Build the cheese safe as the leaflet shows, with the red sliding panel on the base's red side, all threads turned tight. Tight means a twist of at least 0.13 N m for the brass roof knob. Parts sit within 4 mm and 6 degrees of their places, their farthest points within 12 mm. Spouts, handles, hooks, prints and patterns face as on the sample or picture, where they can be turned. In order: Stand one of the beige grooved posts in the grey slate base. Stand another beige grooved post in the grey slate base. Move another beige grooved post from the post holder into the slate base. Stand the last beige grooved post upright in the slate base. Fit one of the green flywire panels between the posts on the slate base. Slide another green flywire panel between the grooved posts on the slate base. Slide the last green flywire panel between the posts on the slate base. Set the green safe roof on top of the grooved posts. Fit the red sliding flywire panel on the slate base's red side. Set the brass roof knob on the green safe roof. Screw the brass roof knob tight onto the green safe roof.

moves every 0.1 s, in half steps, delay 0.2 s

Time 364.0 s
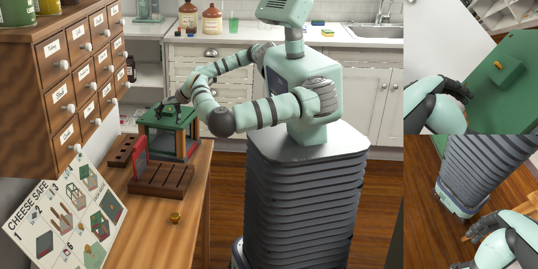C528 R512712717503594534535531411042t513512605i518567605m504567606e567638725 L469666602487599506593514466061t513497604i518423606m504423605e517631520

L501524498
L499526497t501503501
L499524497t501504501
hold
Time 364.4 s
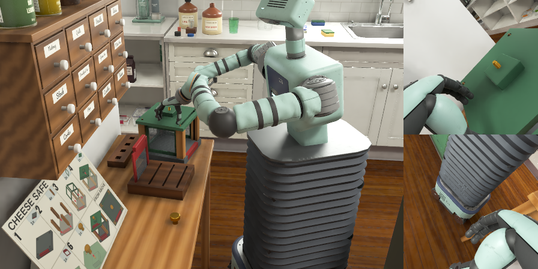C528 R512712717503594534535531411042t513512605i518567605m504567606e566638725 L470667602489599506593512466060t512495604i518423606m504423605e517631520

Lt500505500
Lt500506500
Lt500499500i500502499m500503500
L501514498t500492500i500507500m500509500
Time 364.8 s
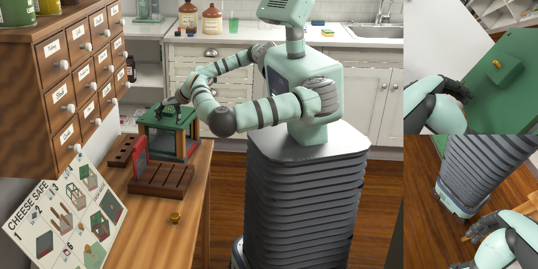C528 R512712717503594534535531411042t513512605i518567605m504567606e566638725 L470667602490599505593511466060t513496604i518423606m504423605e517631520

L501504498t500488500i500512500m500512500
L498494499t500488500i500513500m500512500
L498484499t501489500i500506500m500501500
L497480493498498503500t502476494i500514497m500507498
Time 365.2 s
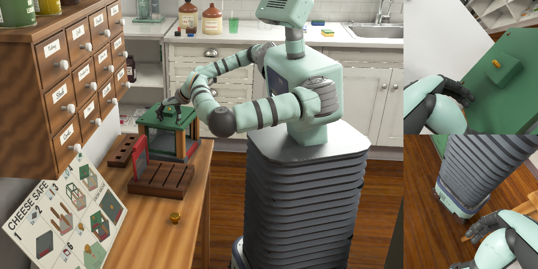C528 R511712717503594534535531411042t513512605i518567605m504567606e566638725 L470667602489599505593512466041t513488604i518434605m504434605e517631520

L494484483496498502500t504463486i499523493m500513496
L484488465490496501500t499503501i500500501m500501501
L469490447484494500500m500498502
L455492427478492498500i501488503
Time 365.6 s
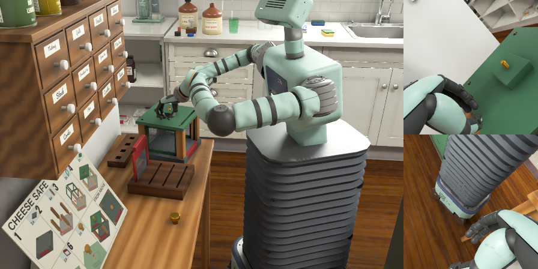C528 R512712717503594534535531411042t513512605i518567605m504567606e567638725 L467664598488599501594512467002t515461598i517451602m504444603e517628518

L446492414473490498500
L444494411472490497500t500504500
L447496413472490497500
L457500428476492497500
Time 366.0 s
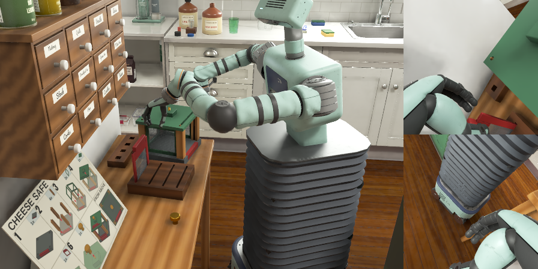C528 R511712717503594534535531411042t513512605i518567605m504567606e567638725 L455663580490598481596504472031t512482605i518439605m504439605e517623515

L469504447482494499500
L483506466490496501500
L494506483495498501500
L500502493
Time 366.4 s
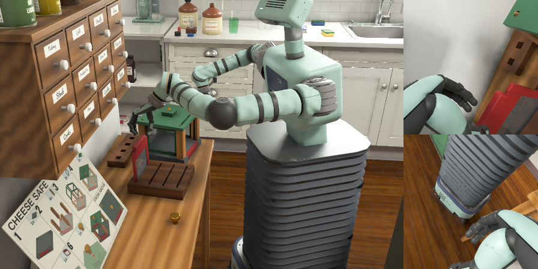C528 R512712717503594534535531411042t513512605i518567605m504567606e567638725 L448664567493595468597499477032t512483604i518439605m504439605e517622515

hold
L503498499
hold
Lt500497500i500503500m500503500
L500504500t500495500i500505500m500505500
L497510501498498499500i500505500m500505500
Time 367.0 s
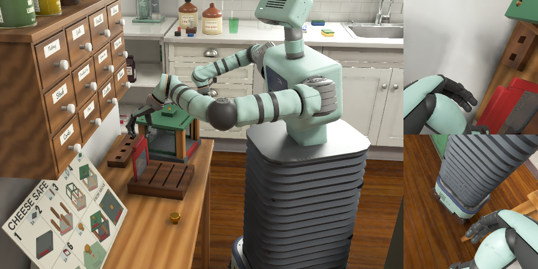C528 R512712717503594534535531411042t513512605i518567605m504567606e567638725 L447665566493594467597499477029t512482604i518440605m504440605e517622515

L497520501t500496500i500504500m500504500
L497526501499500497500m500501500
L500524500t501492498i500506499m500503499e498508508
L503516499t501500500i500501500m500501500
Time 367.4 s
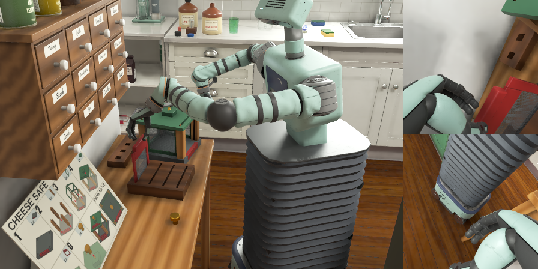C528 R512712717503594534535531411042t513512605i518567605m504567606e567638725 L446670567495594466597497478020t513477604i518445605m504444605e517625517

Lt501494499i500505499m500503499
L503498499t500502501i500498500m500499500
Lm500499500
Lt499503501
Lt499499500i500501500m500502500
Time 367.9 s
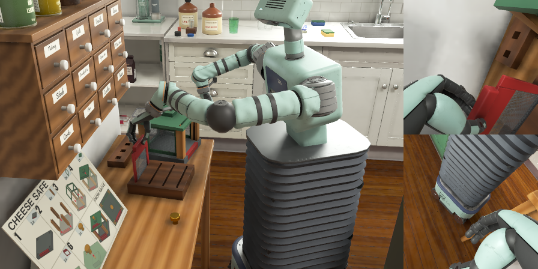C528 R512712717503594534535531411042t513512605i518567605m504567606e567638725 L446672567495594466597497477015t513474604i518447605m504446605e517625517

Lt500495500i500503500m500504500
Lm500504500
Lt500495500i500503500m500504500
Lt500501500i500504500m500505500
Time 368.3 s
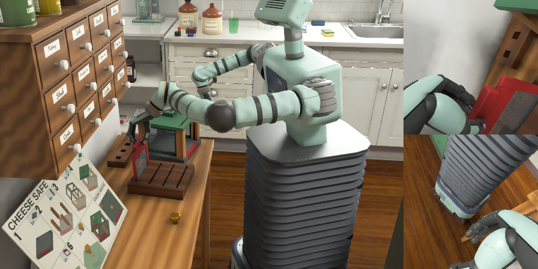C528 R512712717503594534535531411042t513512605i518567605m504567606e567638725 L446672567495594466597497477012t513473605i518448605m504449605e517625517

L501498498t500498499i500499500m500501500
Lt501491497i500503499m500501499
Lt502482494i499506497m500502498
L504496498t502479492i499510496m500505497
L503490499t502481493i499510496m500506497
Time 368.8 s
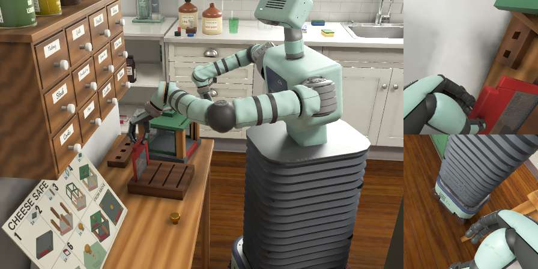C528 R512712717503594534535531411042t513512605i518567605m504567606e567638725 L446672567495594466597497477011t513473604i518449605m504449605e517625517

L501480498
L503466499
L504454500
L505440499
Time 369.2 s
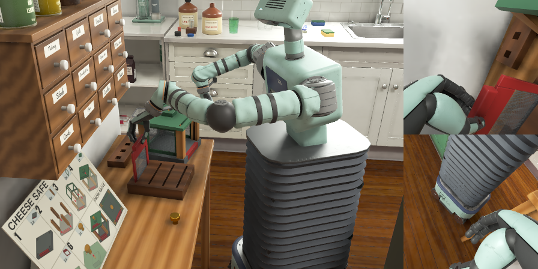C528 R511712717503594534535531411042t513512605i518567605m504567606e567638725 L446669567495594466597497477009t513471604i517450605m503449605e517623517

L510426499
L522416502
L538414506500502500500
L555412509500504500500
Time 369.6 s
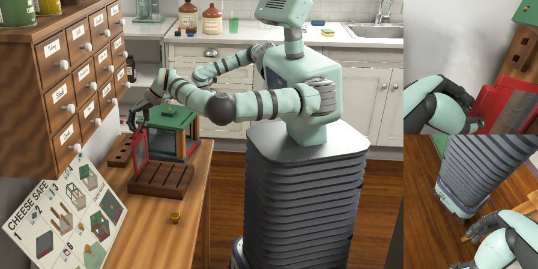C528 R512712717503594534535531411042t513512605i518567605m504567606e567638725 L447656567495594466597497477009t513471604i517450605m503449605e517615516

L571416514500504500500
L578424526502504501500
L578434537502504501500
L569450555500504500500
